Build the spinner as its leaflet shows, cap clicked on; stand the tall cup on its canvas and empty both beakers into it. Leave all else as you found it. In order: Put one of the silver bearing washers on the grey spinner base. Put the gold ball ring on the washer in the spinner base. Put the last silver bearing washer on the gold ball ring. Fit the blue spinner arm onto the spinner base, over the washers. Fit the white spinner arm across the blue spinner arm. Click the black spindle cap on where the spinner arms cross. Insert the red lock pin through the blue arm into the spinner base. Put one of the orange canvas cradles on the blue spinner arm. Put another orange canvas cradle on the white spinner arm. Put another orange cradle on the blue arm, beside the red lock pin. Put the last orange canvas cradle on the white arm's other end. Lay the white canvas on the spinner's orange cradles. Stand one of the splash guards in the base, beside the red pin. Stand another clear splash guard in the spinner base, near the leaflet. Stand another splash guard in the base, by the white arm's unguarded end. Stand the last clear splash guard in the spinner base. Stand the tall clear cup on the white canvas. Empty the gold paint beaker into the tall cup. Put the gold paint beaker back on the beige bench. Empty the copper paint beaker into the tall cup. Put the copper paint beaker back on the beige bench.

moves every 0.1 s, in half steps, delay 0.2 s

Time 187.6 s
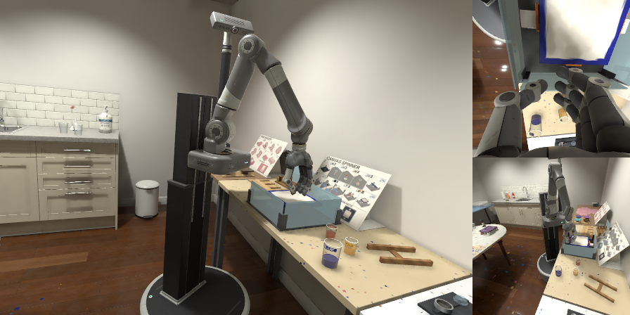C511 R576581528511599504591488539013t500481676i530517678m500517678r470517678e511437555

hold
hold
R506500528
R518500557501500498500
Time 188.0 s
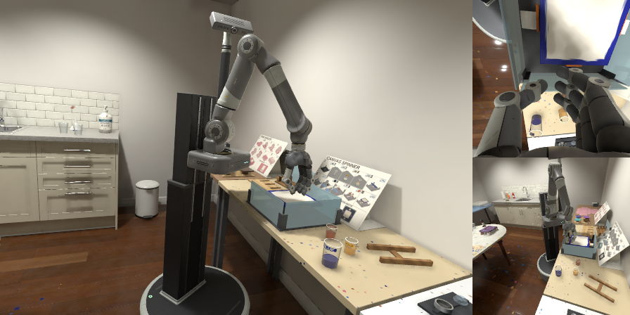C511 R576581528511599504591488539013t500481676i530517678m500517678r470517678e511437555

R526502586501498496500
R530502607502498494500
R533502617502498494500
R534500619504498495500
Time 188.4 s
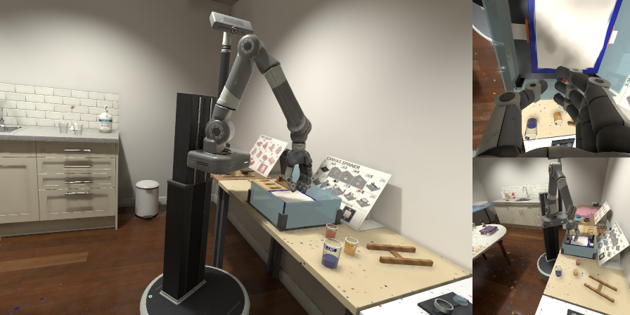C511 R581582546514599505591486539013t500481676i530517678m500517678r470517678e511437560

R536502620504498495500
R536502620504498495500
R533502621505498493500
R533500621
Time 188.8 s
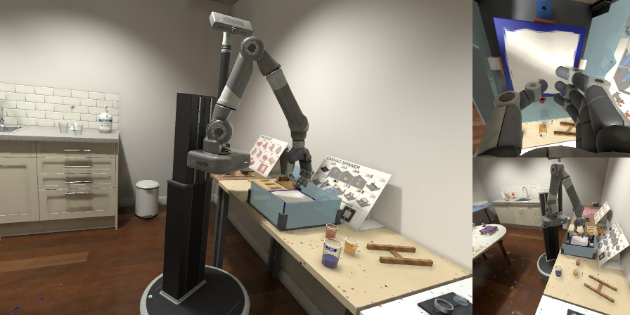C511 R588582569516598506590482540013t500481676i530517678m500517678r470517678e514438566

R536500620502498494500
R536502620503498493500
R536502620505498493500
R534500619505498493500
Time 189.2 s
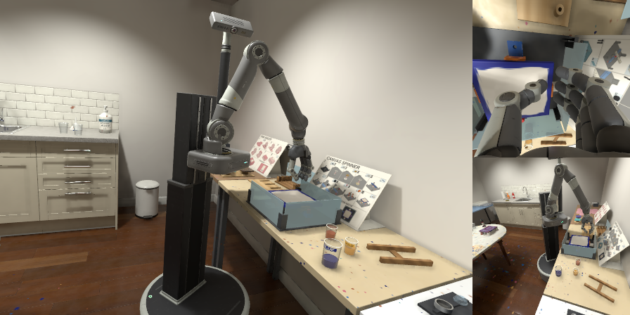C511 R595582596520598508589479541013t500481676i530517678m500517678r470517678e520440576

R534502619e522522563
R536502620502498494500
R535502622503498493500
R534500619505498493500
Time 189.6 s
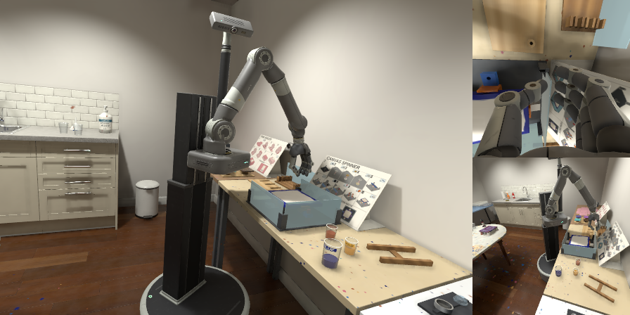C511 R603583622523597510588475541013t500481676i530517678m500517678r470517678e525445589

R534500619505498493500
R537502618503498493500
R536502620503498493500
R534500619505498493500
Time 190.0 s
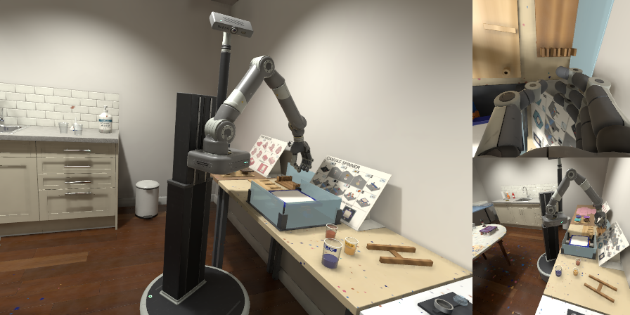C511 R611583653527595513586470542013t500481676i530517678m500517678r470517678e530453603

R534500615
R532502608502498494500
R526506586502498494500
R517510559504498495500
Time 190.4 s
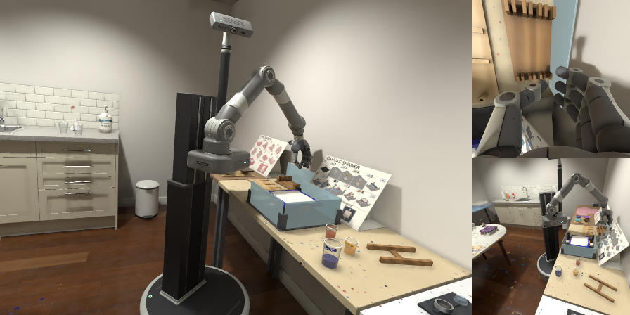C511 R618584675530594514585467542013t500481676i530517678m500517678r470517678e533464617

R511506526
R504500506
R501498498501500498500
hold
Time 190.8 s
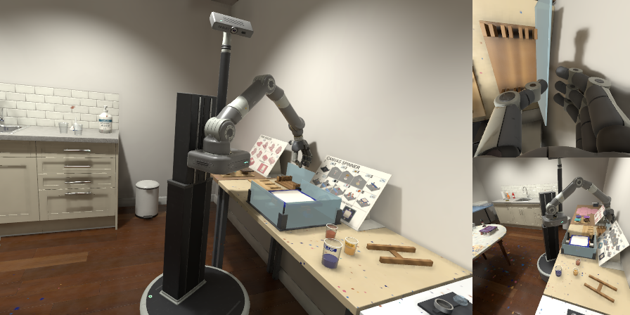C511 R621585686532594516583465542013t500481676i530517678m500517678r470517678e535469621

hold
hold
hold
hold
R501500498
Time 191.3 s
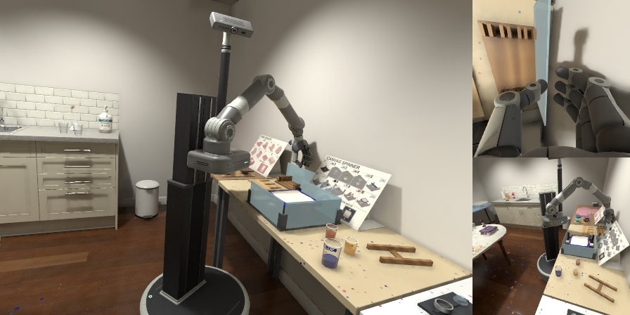C511 R621585686532593516583464542013t500481676i530517678m500517678r470517678e535468621

hold
hold
hold
R497512497
R497524497
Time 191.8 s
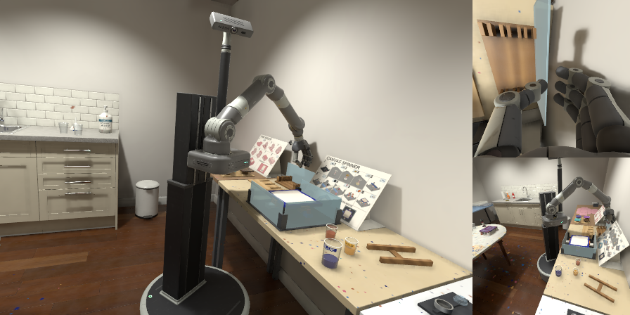C511 R621585686532593516583464542013t500481676i530517678m500517678r470517678e535468621

R499526497
R500520500
R498518499
R498516499
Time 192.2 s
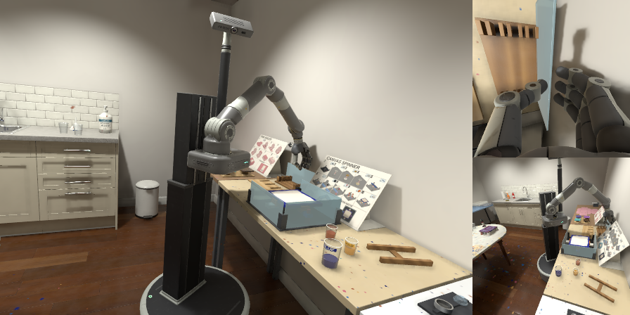C511 R621590686532593516583464542013t500481676i530517678m500517678r470517678e536470622

R500510500
R500502500499502502500
R497496497496502511500
R493494495491500518500
